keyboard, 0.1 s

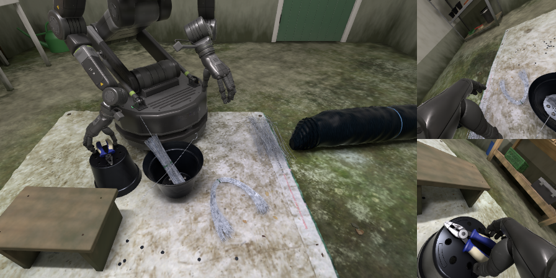R -438 586 646, -1 100 0, -85 0 -53, 69, tips 16 4 125, 21 88 126, 4 88 125, -12 88 121, -28 89 109. L 21 378 701, 0 100 0, -69 0 72, 96, tips 15 12 123, 21 -106 124, 4 -106 125, -13 -107 122, -28 -104 102. Camera 767, 0 65 76, 100 1 0

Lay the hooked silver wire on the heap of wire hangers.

R> r3 thumb 0 -1 0 index 0 2 0 middle 0 2 0 ring 0 2 1 little 0 2 -1
